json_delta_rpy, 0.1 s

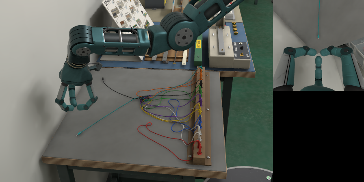R 640 210 98, 12 21 -97, -51 85 12, 13, tips 0 -15 136, 13 7 136, -13 8 136. Base. Camera 290 979 677, 17 -82 -54, -99 -16 -6

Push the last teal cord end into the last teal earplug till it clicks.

{"arm": {"position": {"x": 0.0, "y": 0.1, "z": -9.5}}}
